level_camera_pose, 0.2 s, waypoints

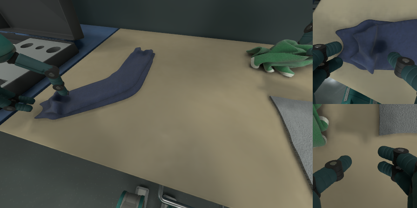R 318 95 221, 0 100 0, -25 0 -97, 34, tips 0 -26 145, 12 25 147, -12 25 147. L -259 183 155, 9 100 2, 91 -10 40, 60, tips 0 39 145, 12 -38 146, -12 -38 146. Base. Head 15 54. Camera 374, 0 81 59, 100 0 0
R580524305500600500475500403034t500500500i500500500m500500500 L435546289509600502591490540060t500500500i500500500m500500500 B500500500 E500500

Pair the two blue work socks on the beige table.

Ri500501500m500501500 L435551289509599504591490540058t500498500i500502500m500502500
